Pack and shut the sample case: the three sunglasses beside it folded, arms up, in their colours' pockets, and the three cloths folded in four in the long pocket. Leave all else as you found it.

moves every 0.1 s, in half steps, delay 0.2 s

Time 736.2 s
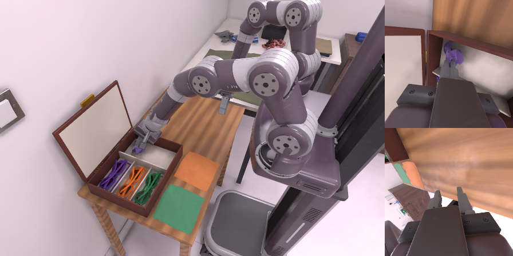C545 R546687464477579443530561573040e571575482 L453688415458589517582546466003e515584382

L506486495502478486500e478476514
L506490495505472486500
L506490498506470488500
L506492501504470489500
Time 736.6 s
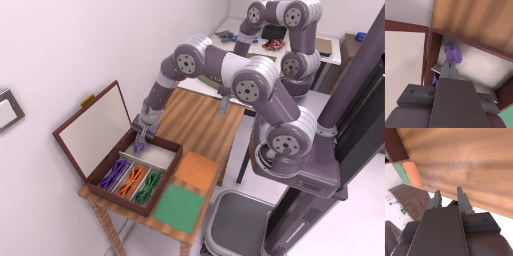C545 R546687464477579443530561573040e571575482 L454685414467594512590535475003e506572387

L506492501504470489500
L506492501504468489500
L506494498506468488500
L504494499507468490500
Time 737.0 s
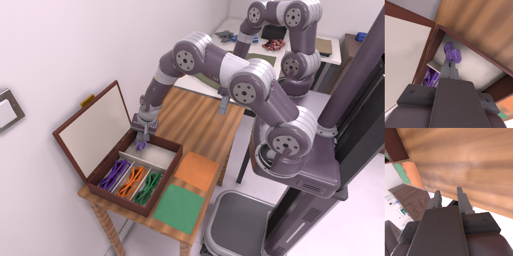C545 R546687464477579443530561573040e571575482 L455683414473596509596528497003e505571388

L506496501506470491500
L507496500504470489500
L507498500506470488500
L506498501506468488500
